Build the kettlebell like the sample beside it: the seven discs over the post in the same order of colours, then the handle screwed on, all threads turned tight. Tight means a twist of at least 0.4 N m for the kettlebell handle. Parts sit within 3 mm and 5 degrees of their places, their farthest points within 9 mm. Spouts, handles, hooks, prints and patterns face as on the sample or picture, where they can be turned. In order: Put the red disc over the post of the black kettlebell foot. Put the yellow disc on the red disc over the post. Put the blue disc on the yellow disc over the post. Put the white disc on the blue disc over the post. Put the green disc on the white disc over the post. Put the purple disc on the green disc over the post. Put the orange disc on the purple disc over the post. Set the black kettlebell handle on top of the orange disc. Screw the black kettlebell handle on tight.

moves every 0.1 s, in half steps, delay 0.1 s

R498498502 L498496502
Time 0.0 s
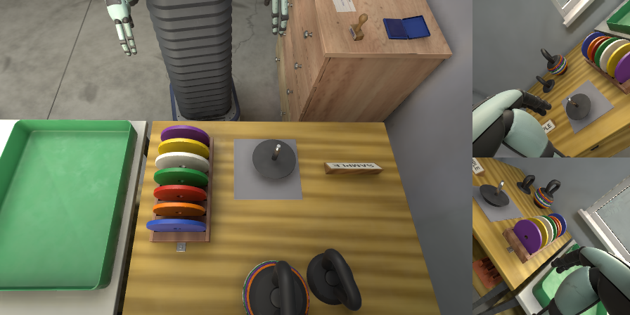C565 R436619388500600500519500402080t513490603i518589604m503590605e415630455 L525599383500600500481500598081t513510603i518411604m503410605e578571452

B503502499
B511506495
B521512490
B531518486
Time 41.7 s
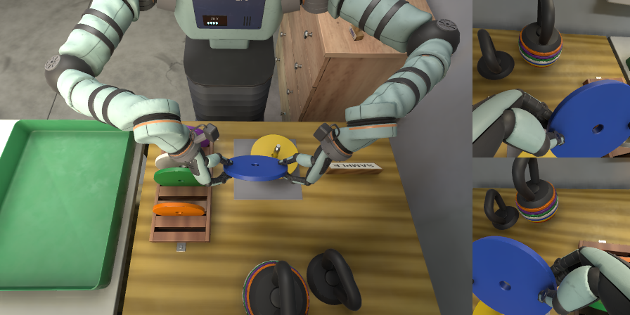C565 R503632306569559543485569429003t512532603i520547605m505548606e417608345 L533632306426556539484431570003t511468604i519453606m505452606e612595365

R546520561536502503500 L546520563536500497500
R540524553534502503500 L542524555536500497500
R534526547534500503500 L536528547538500495500
R527532537536500503500 L527532537538500495500
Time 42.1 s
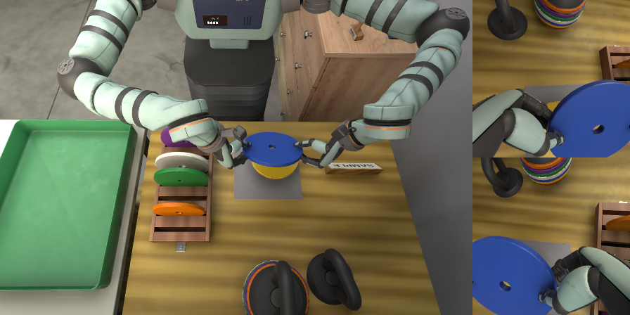C565 R514638319568547556483585450003t512532603i519548605m505548606e424609343 L543638319427545552482415549003t511468604i519452606m505451606e616595369

R521534529534502503500i496479489m498478486 L521536529536500497500
R515532524530500503500 L515536524532500497500
R509528518526500503500 L509530518526500495500t508465477m498523485
R504520510516500501500 L502520510518500497500
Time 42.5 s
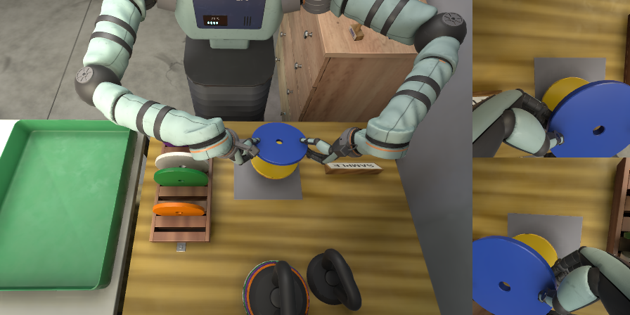C565 R518645324567533566480594473003t512532603i521547605m506548606e430613343 L548646325428532561480406526003t511467603i519452606m505451606e615598368

R500510508510500500500 L500510508510500498500
R498500506 L498502506504500498500
hold
hold
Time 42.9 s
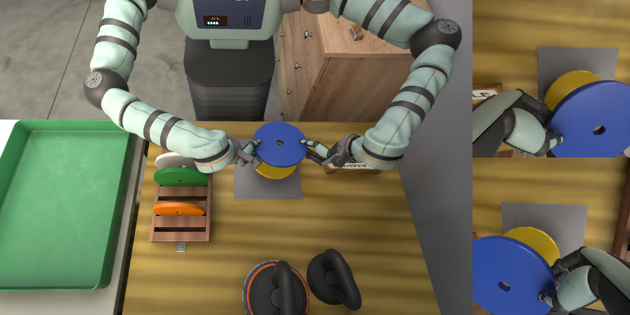C565 R519648325567528568480596480003t512532603i521547605m506548606e431615343 L549648326428529564479404519003t511467603i519452606m506451606e614599367

R498498502 L496500504
R496504502 L494504502
R496506504 L494506502
R496508504e506516502 L496508504
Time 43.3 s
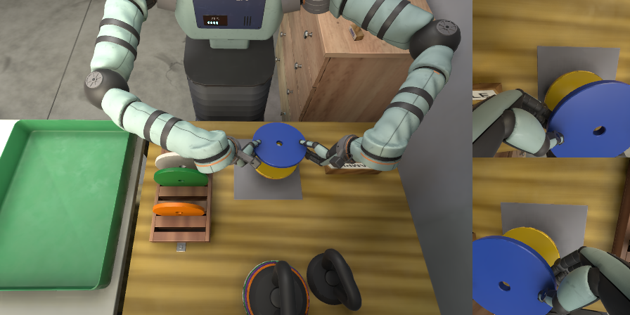C565 R519650325567529568480596479003t512532603i521547605m506548606e431616343 L548650325428529563479404519003t511467603i519452606m506451606e614600366

R498512502 L496512504
R498516502 L498516502
R498518502t508535478m498477485 L498518502
R498518504 L496518504
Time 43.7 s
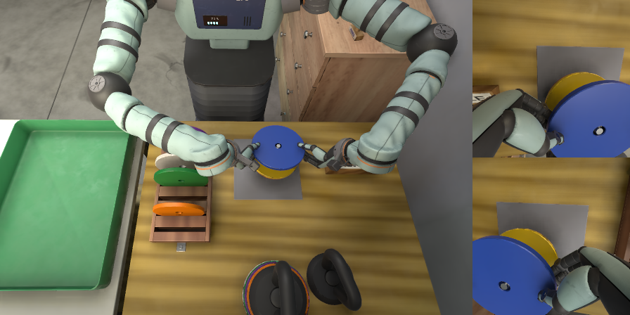C565 R518654325567529568480596479003t512532603i521547605m506548606e432619344 L548654325428529564479404519003t511467603i519452606m506451606e613603366

R498510504 L496508504
Lt509466478i495523488m498524484
hold
L498494504500500500500
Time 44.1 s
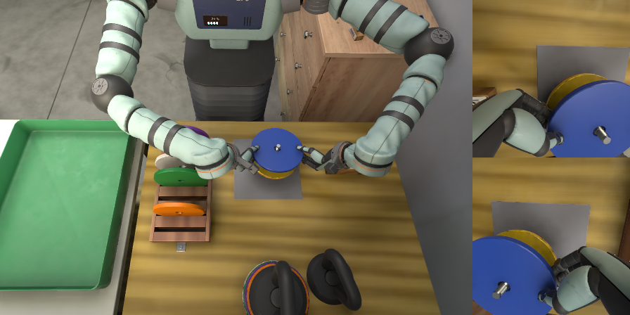C565 R518656325567529568480596479003t512532603i521547605m505548606e432621344 L548657326428529563479404519003t512467603i520452606m505451606e613604366

R498496504498500502500t507528486i496484492m499482489 L496496504t506473486i496517492m499519489
R500498504494500506500t502510497i498494498m500493497 L496498502494500494500t502490497i498506498m500507497
R500500504488500510500t500499500i500501500m500501500 L496502504488500486500t500501500i501500500m501500500
R500504506482500515500t500498500 L494502506485500482500i502500500m501499500
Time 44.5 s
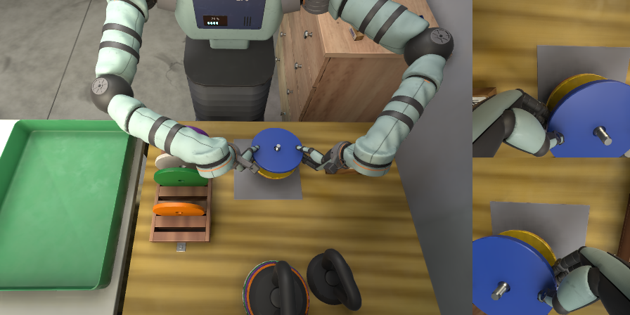C565 R519657325566533567477594477004t512532604i520549606m505550606e432619344 L548658325429532563476405522005t511467603i519451606m505450607e613603366

R500506506481500519500t500497500i501501499m499500499 L494504506481500481500t501502500i501499499m500500499
R500504506481500521500t500497500i500500499m500500499 L496504506481500479500t500503500i500500499m499500499
R496502506483502519500t500494500i500503499m500502498 L498502506483500481500t500506500i500497499m499498498
R488500504488500510500t501495501i499502500 L506500504490500488500t501506501i499497499m499498498
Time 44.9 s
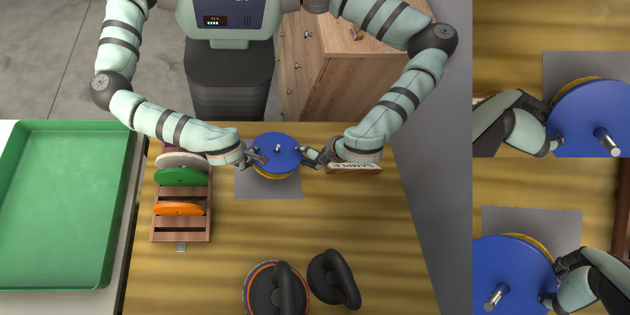C565 R519660326560551561464586464012t512530603i521554606m505555607e434615342 L548660326435550557463413534011t512470603i521447606m506445607e614600367

R482500503t501496501i498501499m500500497 L512500504t501505501m500499498
R480500503i498499499m500497498 L516502501i499500499m500501498
R480500503m500497498 L518502501
R478502503t500499500i499498499m500498500 L520502503i499500499
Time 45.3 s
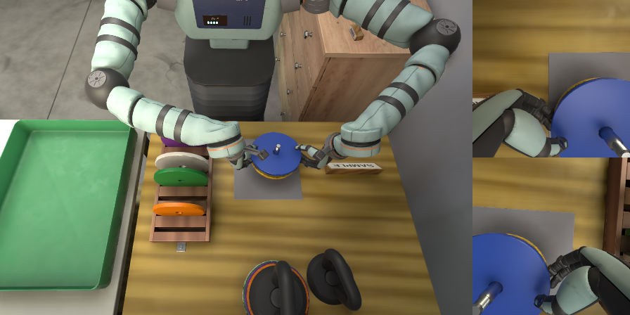C565 R516661326559554560462584461018t513525604i520557605m505555605e431615343 L551661326437554556460416536018t512475604i520446605m505444605e615600368

R478498501 L520498503m500501501
R482482503494500498500i499497500m500500501 L512478504496500500500
R484462503488498498500i500499500 L504456504490502500500i500500501
R476438503482496497500 L498432502482504503500i501500501
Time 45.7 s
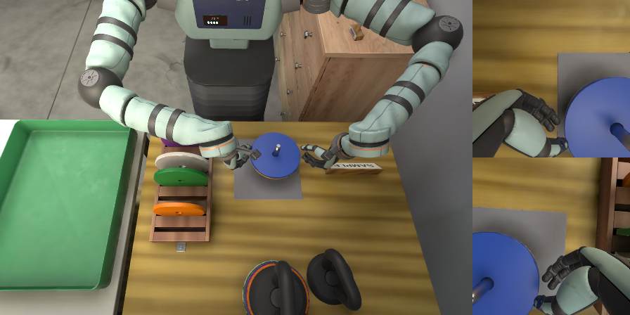C565 R512659326559556558463583458018t512524604i519555605m505554605e426612343 L554659326437555555460416538018t512475604i519445604m505445605e618598371

R468424501476494495500i501500500e456468505 L492418502476506505500
R458430499472494493500 L480428501474506505500
R452444496470492493500 L466446497472506507500
R446456492470492493500 L454464495470508507500
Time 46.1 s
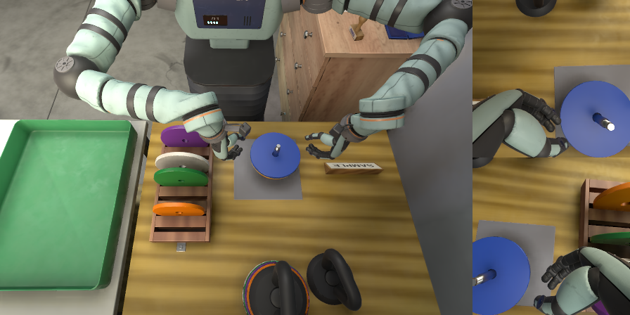C565 R504645325560564548468574441018t512524604i520555605m505555605e414606346 L552644326437562546465424555018t512475604i520445605m505445605e620592376

R440466490470494493500 L444476496468508507500
R438470488470494493500 L440482496466506509500
R436474490470492493500 L440486496466506509500e492502488
R434480490470492493500 L440490494466508507500e489510482
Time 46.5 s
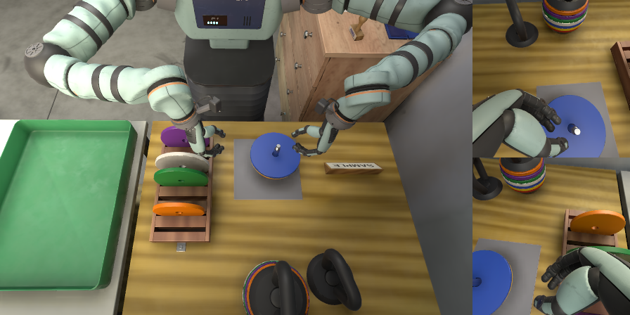C565 R491638322561571535475559424018t512524604i520555605m505555605e399605353 L540640324436569533472438574018t512475604i520445605m505445605e619592374

R432484490468492493500 L436494494466508507500e485518476
R430492490468494493500 L434498494466506507500
R428496490470494493500e438524562 L434500494466506509500
R426500492470494493500e442526568 L434502494466508509500
